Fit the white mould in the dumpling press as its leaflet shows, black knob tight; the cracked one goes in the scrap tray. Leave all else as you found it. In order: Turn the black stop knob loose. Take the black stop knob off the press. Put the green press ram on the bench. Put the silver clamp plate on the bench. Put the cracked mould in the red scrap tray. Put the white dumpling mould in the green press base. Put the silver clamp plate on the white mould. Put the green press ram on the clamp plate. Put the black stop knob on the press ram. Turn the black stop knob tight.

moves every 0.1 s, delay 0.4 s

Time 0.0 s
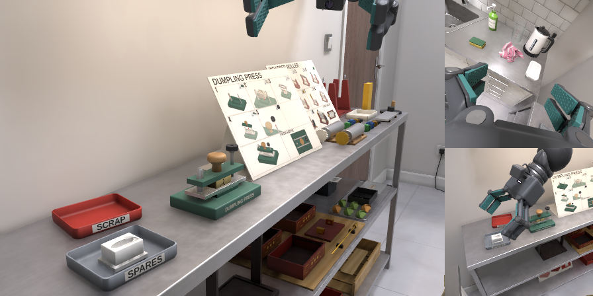C515 R523491358464559428408489537112e539389499

hold
Re503493495
Re508482487
Re511476482
Re512475480
Re512476480
Re512478480
Re513479480
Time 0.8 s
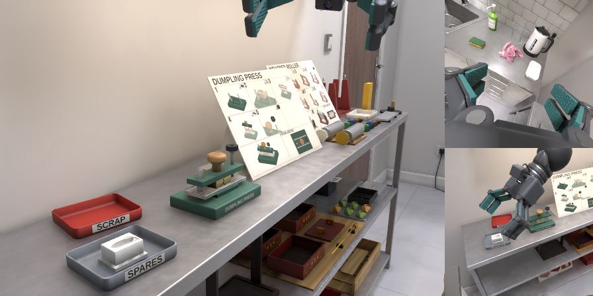C515 R522491358464558427408489537112e541386496

Re510484485
hold
hold
hold
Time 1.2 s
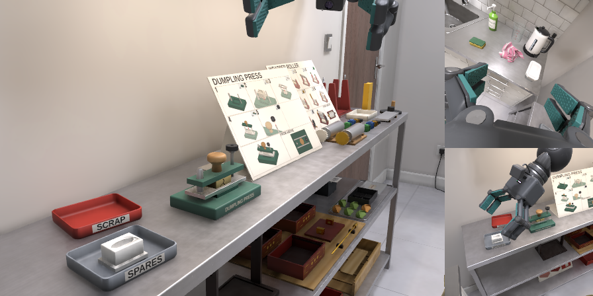C515 R522491358464558427408489537112e546376488

hold
hold
hold
R500499500
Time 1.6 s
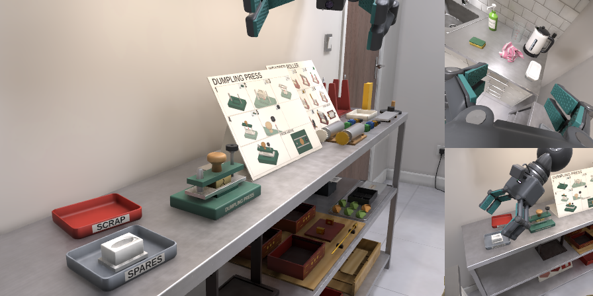C515 R523491358464559427408489537112e548372484

hold
Re504500500
hold
Re506501501
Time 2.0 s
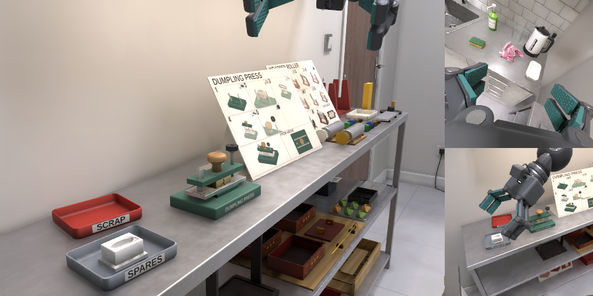C515 R523491357464559428408489537112e548372484

Re507501501
Re508502501
Re508502502
Re509503502
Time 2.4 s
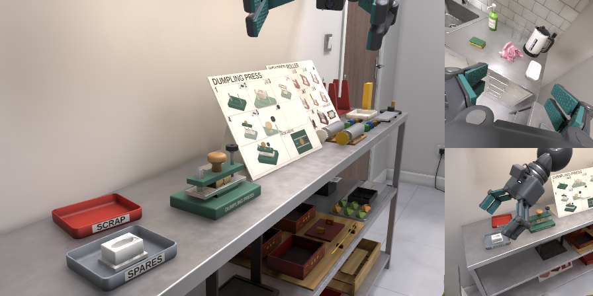C515 R523491358464559427408489537112e550372484

R500499499e510503501
Re511503501
Re511503502
Re512504502
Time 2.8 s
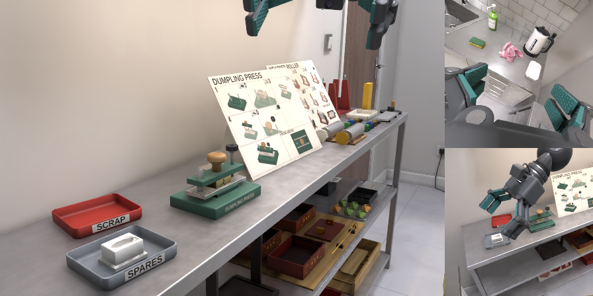C515 R523491358464559427408489537112e553373485

Re513505502
Re515505502
Re516505502
Re516506502
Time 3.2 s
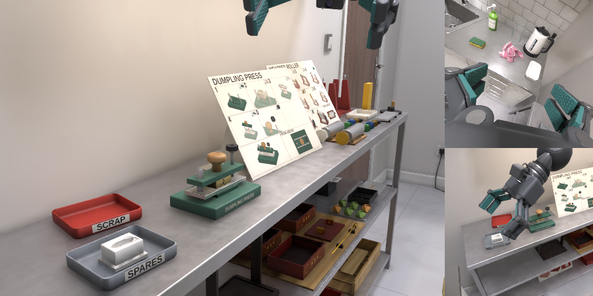C515 R523490357464559428408489537112e557374486

Re516507502
Re517507502
Re517508502
R499499500e517508502
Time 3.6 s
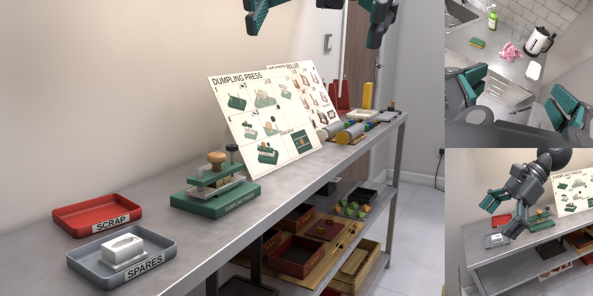C515 R523490358464559428408489537112e564376486

Re517508502
Re517509501
Re517509501
Re517510501
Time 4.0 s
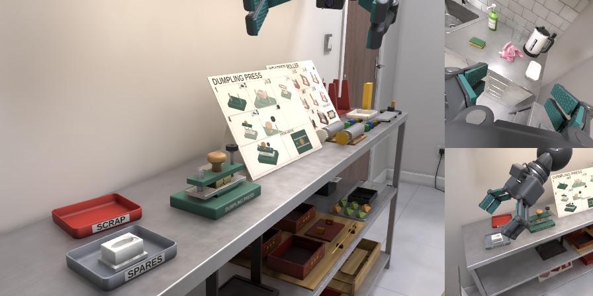C515 R523490357464559428408489537112e571380487

Re517510501
Re517510501
Re517511501
Re517511500
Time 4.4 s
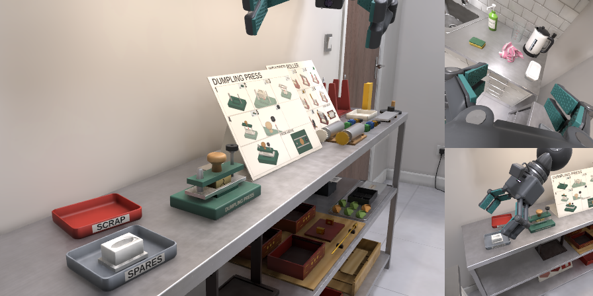C515 R522490358464559428408489537112e578383488

Re517511500
Re516512500
Re516513500
Re516513500
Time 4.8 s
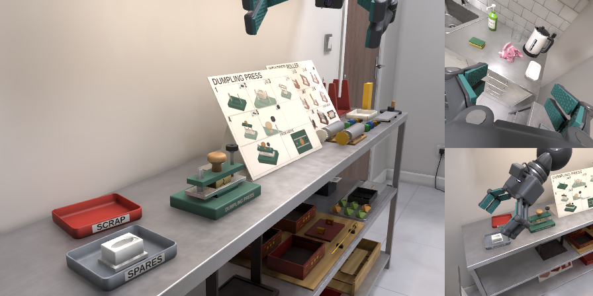C515 R523490358464559428408489537112e586388489

Re516513500
Re516513500
Re515514500
Re515514500
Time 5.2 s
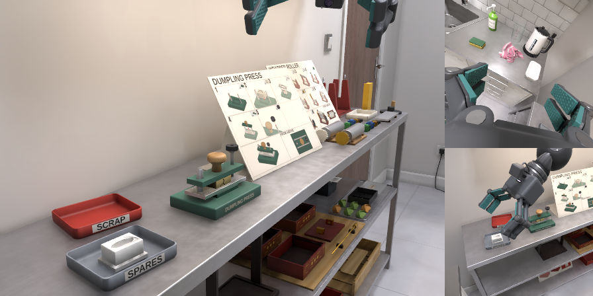C515 R523490357464559428408489537112e593393488

Re515515499
Re515515499
Re515515499
Re514515498
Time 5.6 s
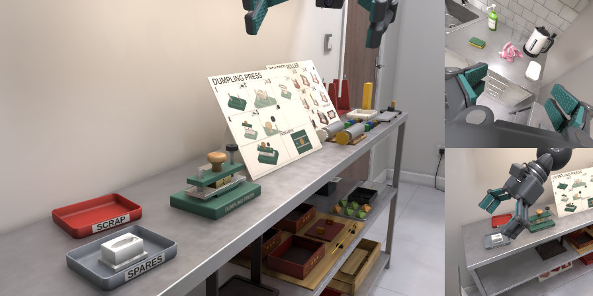C515 R523490357464559428408489537112e600399488

Re514516498
R500501500e513516499
Re511514499
Re509512499
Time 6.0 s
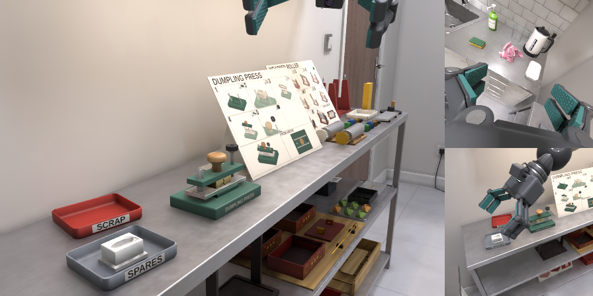C515 R523490358464559428408489537112e607405488

Re508511499
Re507510499
Re506509499
Re505508499
